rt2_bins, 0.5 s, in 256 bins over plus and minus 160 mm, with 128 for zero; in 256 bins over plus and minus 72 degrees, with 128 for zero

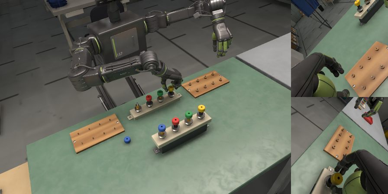R 488 15 78, -1 0 -100, 12 99 0, 31, tips 15 23 124, 24 69 126, 6 70 125, -10 40 66, -22 40 60. L 489 312 150, 0 0 -100, -93 36 0, 37, tips 16 -21 124, 23 -73 126, 6 -73 125, -10 -40 66, -21 -39 59. Base. Camera 1113 -468 743, -65 35 -67, 55 83 -10

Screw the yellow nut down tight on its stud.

0 128 128 128 129 128 144 196 128 127 128 128 123 128 128 123 128 128 128 128 128 128 128 128 128 128 128 128 128 157 128 128 128 128 128 128 128 128 128 128 128 128 128 128 128 128 128 128
